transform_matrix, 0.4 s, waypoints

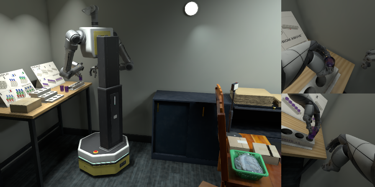R 446 -294 110, 21 0 -98, 98 -1 21, 53, tips 13 16 134, 26 85 135, 7 85 135, -11 44 71. L 550 -182 110, -6 -53 -84, -99 15 -3, 33, tips 15 -27 134, 26 -76 135, 6 -75 135, -12 -47 60. Base. Camera -1585 1520 665, 56 -78 -28, -81 -59 1
right matrix: 0.014 0.978 0.208 0.446 1.000 -0.014 -0.002 -0.294 0.001 0.208 -0.978 0.110; gripper: 0.053; thumb: 0.013 0.016 0.134; index: 0.026 0.085 0.135; middle: 0.007 0.085 0.135; ring: -0.011 0.044 0.071
left matrix: -0.145 -0.988 -0.056 0.550 -0.831 0.152 -0.534 -0.182 0.536 -0.031 -0.843 0.110; gripper: 0.033; thumb: 0.015 -0.027 0.134; index: 0.026 -0.076 0.135; middle: 0.006 -0.075 0.135; ring: -0.012 -0.047 0.060
base: 0.000 0.000 0.000

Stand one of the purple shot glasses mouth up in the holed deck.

right matrix: 0.014 0.978 0.208 0.446 1.000 -0.014 -0.003 -0.293 0.000 0.208 -0.978 0.110; thumb: 0.013 0.017 0.134; index: 0.026 0.086 0.135
left matrix: -0.144 -0.988 -0.052 0.553 -0.831 0.149 -0.537 -0.187 0.538 -0.034 -0.842 0.107; gripper: 0.017; thumb: 0.016 -0.055 0.125; index: 0.024 -0.061 0.131; middle: 0.006 -0.062 0.130; ring: -0.011 -0.046 0.060
